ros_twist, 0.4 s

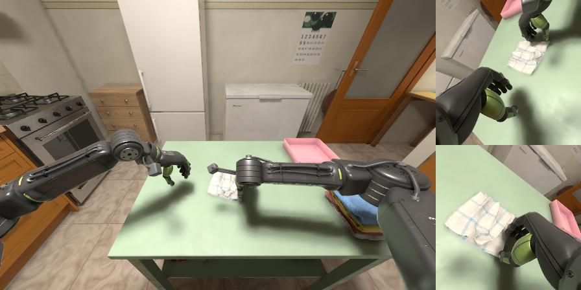R 475 -76 839, -1 0 -100, 98 -20 -1, 39, tips 15 20 124, 21 73 125, 4 74 125, -12 74 121, -28 76 109. L 464 154 902, 1 0 -100, -71 70 0, 38, tips 14 -20 124, 21 -73 125, 4 -73 125, -13 -74 121, -28 -76 109. Base. Camera 110 3 1309, 81 2 -58, 2 -100 0

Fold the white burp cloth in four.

right_twist: {linear: {x: -0.003, y: 0.005, z: -0.063}, angular: {x: 0.02, y: -0.02, z: -0.02}}
right_gripper: {position: 0.039}
right_thumb: {thumb_x: 0.000, thumb_y: 0.000, thumb_z: 0.000}
right_index: {index_x: 0.000, index_y: 0.000, index_z: 0.000}
right_middle: {middle_x: 0.000, middle_y: 0.000, middle_z: 0.000}
right_ring: {ring_x: 0.000, ring_y: 0.000, ring_z: 0.000}
right_little: {little_x: 0.000, little_y: 0.000, little_z: 0.000}
left_twist: {linear: {x: 0.000, y: 0.000, z: 0.000}, angular: {x: 0.00, y: 0.00, z: 0.00}}
left_gripper: {position: 0.038}
left_thumb: {thumb_x: 0.000, thumb_y: 0.000, thumb_z: 0.000}
left_index: {index_x: 0.000, index_y: 0.000, index_z: 0.000}
left_middle: {middle_x: 0.000, middle_y: 0.000, middle_z: 0.000}
left_ring: {ring_x: 0.000, ring_y: 0.000, ring_z: 0.000}
left_little: {little_x: 0.000, little_y: 0.000, little_z: 0.000}
cmd_vel: {linear: {x: 0.000, y: 0.000}, angular: {z: 0.000}}
